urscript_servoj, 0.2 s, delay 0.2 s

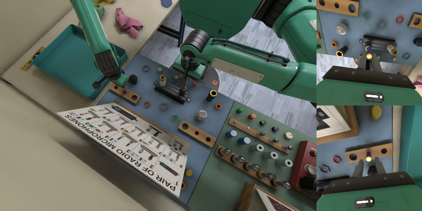R joints 105 41 -118 101 -83 71 -125, 596 -228 85, 1 -1 -100, 0 -100 1, 36. L joints 105 28 -97 119 101 -84 89, 452 54 187, 1 0 -100, 0 -100 0, 17. Torso joints 582. Base. Camera 766 138 745, -26 -21 -94, -53 84 -4
servoj([1.8347, 0.7233, -2.0545, 1.7572, -1.4433, 1.2400, -2.1758]) # right
rq_move(173) # right
servoj([1.8305, 0.4958, -1.6941, 2.0737, 1.7631, -1.4596, 1.5563]) # left
rq_move(216) # left
set_torso([0.582])
set_base([0.000, 0.000, 0.0000])

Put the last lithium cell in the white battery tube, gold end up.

servoj([1.8062, 0.7178, -2.0609, 1.7486, -1.4641, 1.2167, -2.1717]) # right
servoj([1.8195, 0.4982, -1.7017, 2.0955, 1.7466, -1.4497, 1.5758]) # left
rq_move(255) # left
set_base([0.000, 0.000, 0.0002])
